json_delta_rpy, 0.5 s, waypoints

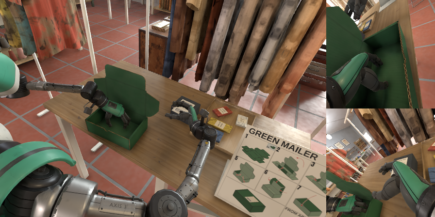R 614 -291 153, -6 98 -21, 100 6 1, 66, tips 15 6 125, 24 87 125, 6 87 126, -10 40 66, -22 39 59. L 503 -62 17, 1 0 -100, -49 87 0, 56, tips 15 -12 124, 24 -82 125, 6 -83 125, -9 -40 66, -21 -39 60. Base. Camera 26 -529 714, 68 32 -66, 49 -87 7

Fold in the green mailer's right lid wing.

{"right": {"position": {"x": 27.5, "y": 31.2, "z": -1.4}, "rotation": {"roll": 11.4, "pitch": 1.2, "yaw": -10.4}, "thumb": {"thumb_x": 0.0, "thumb_y": -0.2, "thumb_z": 0.0}, "index": {"index_x": 0.0, "index_y": 0.5, "index_z": 0.4}, "middle": {"middle_x": 0.0, "middle_y": 0.7, "middle_z": -0.5}, "ring": {"ring_x": -0.1, "ring_y": 0.1, "ring_z": 0.6}, "little": {"little_x": 0.2, "little_y": 0.1, "little_z": -0.1}}, "left": {"position": {"x": -1.5, "y": 1.0, "z": -14.1}, "rotation": {"roll": 0.1, "pitch": 0.2, "yaw": 0.4}, "grip": 0.57, "thumb": {"thumb_x": 7.0, "thumb_y": -2.0, "thumb_z": 0.0}, "index": {"index_x": -0.9, "index_y": -2.1, "index_z": -0.3}, "middle": {"middle_x": 0.0, "middle_y": -0.2, "middle_z": 0.1}, "little": {"little_x": 0.2, "little_y": 0.0, "little_z": 0.2}}}
